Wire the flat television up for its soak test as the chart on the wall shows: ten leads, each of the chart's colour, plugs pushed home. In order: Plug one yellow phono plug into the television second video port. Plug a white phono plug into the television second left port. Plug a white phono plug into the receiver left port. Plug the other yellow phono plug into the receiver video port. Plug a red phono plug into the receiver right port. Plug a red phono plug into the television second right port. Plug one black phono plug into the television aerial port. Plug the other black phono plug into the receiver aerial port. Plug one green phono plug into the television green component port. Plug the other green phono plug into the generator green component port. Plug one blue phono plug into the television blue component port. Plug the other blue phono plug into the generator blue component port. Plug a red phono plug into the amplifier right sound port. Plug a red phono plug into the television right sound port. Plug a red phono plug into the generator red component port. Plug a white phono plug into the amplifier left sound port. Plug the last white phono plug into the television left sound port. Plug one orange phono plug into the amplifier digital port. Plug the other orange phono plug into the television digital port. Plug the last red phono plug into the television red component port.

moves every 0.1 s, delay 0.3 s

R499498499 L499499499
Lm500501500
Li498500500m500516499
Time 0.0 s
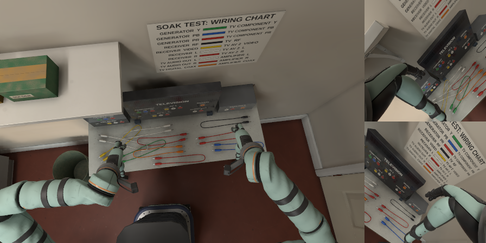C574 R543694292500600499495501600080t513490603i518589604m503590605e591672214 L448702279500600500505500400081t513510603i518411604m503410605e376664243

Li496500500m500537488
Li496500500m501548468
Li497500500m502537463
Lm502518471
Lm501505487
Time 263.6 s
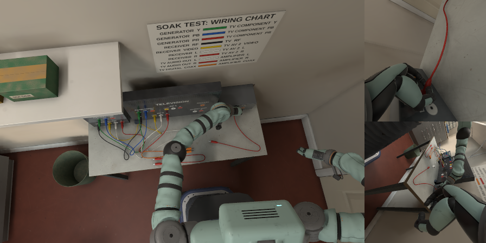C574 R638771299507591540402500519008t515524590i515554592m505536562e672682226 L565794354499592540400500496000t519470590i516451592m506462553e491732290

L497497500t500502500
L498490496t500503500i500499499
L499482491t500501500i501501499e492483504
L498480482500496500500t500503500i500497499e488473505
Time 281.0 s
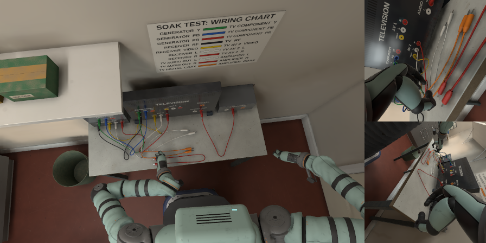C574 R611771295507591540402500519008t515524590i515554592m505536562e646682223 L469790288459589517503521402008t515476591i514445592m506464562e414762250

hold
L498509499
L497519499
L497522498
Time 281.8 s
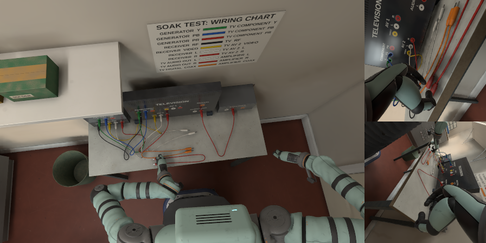C574 R611771296507591540402500519008t515524590i515554592m505536562e646682223 L469799286458589517504521402008t515476591i514445592m506464562e414762249

hold
hold
Lt501500502i501503500
Lt501498501i501505500
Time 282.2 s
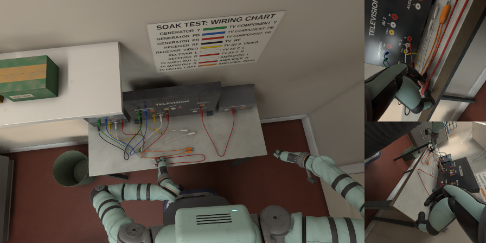C574 R611771295507591540402500519008t515524590i515554592m505536562e646682223 L469802284459589517505521402006t514473589i514445592m506464562e413762248

L499500499i501505500
Li500505500
Lt501498501i500501500
Lt501502501i500502499
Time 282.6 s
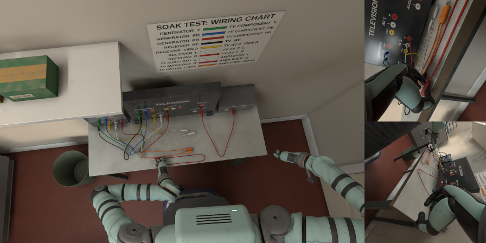C574 R611771295507591540402500519008t515524590i515554592m505536562e646682223 L469802284459590517505521402003t514472590i515449592m506464562e413762248

Lt501499499i501504497m500500499
Lt501496498i501508496m500500497
L499499500t501494498i501508496
L499492500t501493498m500500497
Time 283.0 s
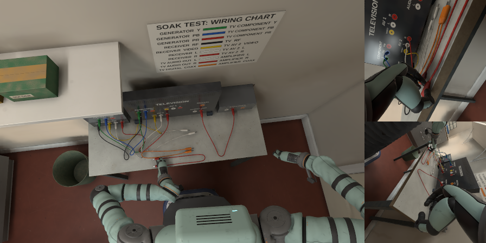C574 R611771295507591540402500519008t515524590i515554592m505536562e646682223 L469802284459590517505521402002t514472590i515450592m506464562e413762248

L499484500t502492498i502507497m500500497
L499481499t501494498i501505498
L500483498t501497499i501503499m500500497
L500489499t501496498i500504498
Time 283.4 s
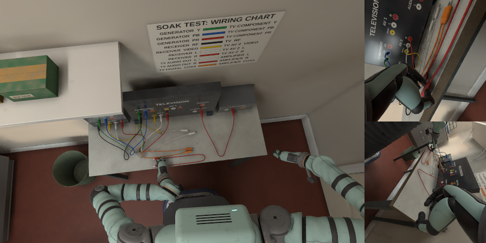C574 R611771296507591540402500519008t515524590i515554592m505536562e646682223 L469800284459590517505521402002t514472590i515452591m506464559e413762248

L499496499t501497499m500500497
Lm500499498
hold
L499497500
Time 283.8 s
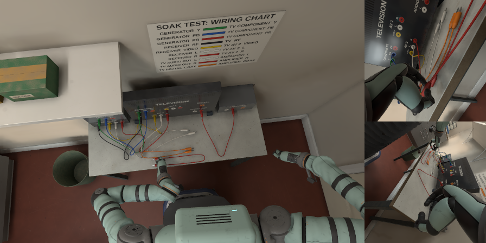C574 R611771296507591540402500519008t515524590i515554592m505536562e646682223 L469794284459590517505521402001t515472590i516452592m506464555e414765245

L499488502500501500500e502505495
L497478506499503501500e501504496
L492474518497507502500t500496498e488478516
L487474531496512504500t500495498
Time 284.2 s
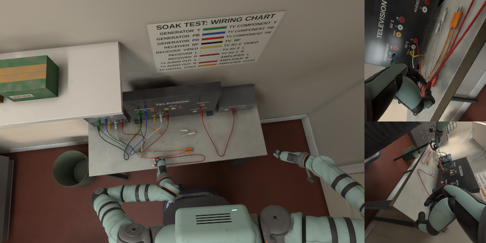C574 R611771296507591540402500519008t515524590i515554592m505536562e646682223 L469793285459589517504521402002t515472590i516452592m506463554e414765245

L483475536495515504500t500496498
L481476535494516504500t500495498
L481479529494516504500t501495497i501505497m500499499
L480484521494516503500t501494497i501506497
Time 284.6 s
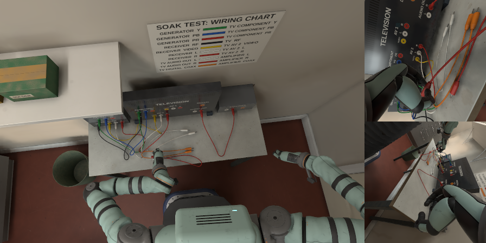C574 R611771296507591540402500519008t515524590i515554592m505536562e646682223 L464781297457588519487514402002t514472590i516452592m506463554e405748254

L478489514494517503500t501493497i501507497
L477493509494517504500t501492496i501508496
L476496505494517504500
L476497503494517503500t501491496
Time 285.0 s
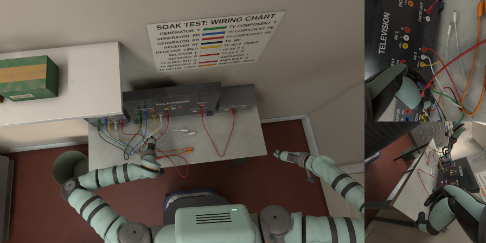C574 R611771296507591540402500519008t515524590i515554592m505536562e646682223 L456775307456587521466505406002t515472590i516452592m506462553e398731254

L476495503494516503500
L476492504494516504500
L477490505494517504500
L477488506494517504500
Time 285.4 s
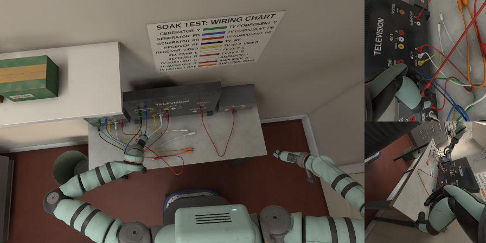C574 R611771296507591540402500519008t515524590i515554592m505536562e646682223 L446774310456587524442494418002t514472590i515452592m506462553e390719244

L477486507495516504500
L477485508495516504500
L478487509494516505500
L479490509494516505500
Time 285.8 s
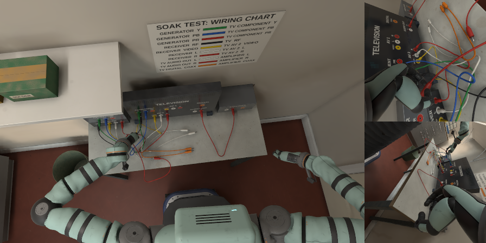C574 R611771296507591540402500519008t515524590i515554592m505536562e646682223 L436769313457586527425483437002t514471590i515452592m506462553e387708237

L481496509494517504500
L482502509494517504500
L484508509494516505500
L486514510495515505500
